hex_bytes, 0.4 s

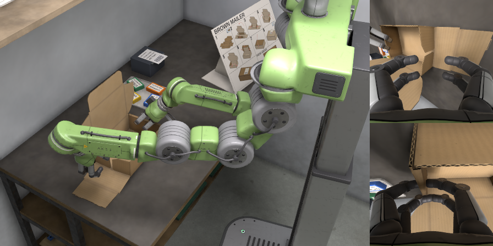R -161 1140 1291, -59 78 20, -42 -9 -90, 5, tips 17 -24 131, 18 -3 129, -18 5 132, -18 -4 132. L -274 1085 1048, 24 85 48, -38 53 -76, 46, tips 18 31 130, 18 -31 130, -18 -31 130, -18 30 131. Base. Camera 1202, 0 66 75, 100 0 0

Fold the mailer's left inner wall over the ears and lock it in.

800806801800800800FFF8008008007F38027F7800800800800800800800A156D279B807800A1F800800800800800800800800800800800800800800800
